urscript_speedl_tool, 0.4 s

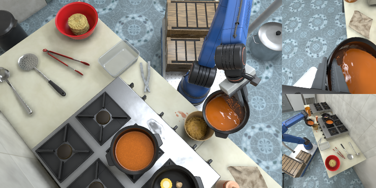R 425 910 304, 46 84 -29, -78 23 -58, 11. Camera 1832, 0 94 35, 100 0 0

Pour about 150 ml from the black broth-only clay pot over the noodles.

speedl(in_tool([0.017, 0.014, -0.040, 0.32, 0.09, 0.17]), a=5)
rq_move(254)
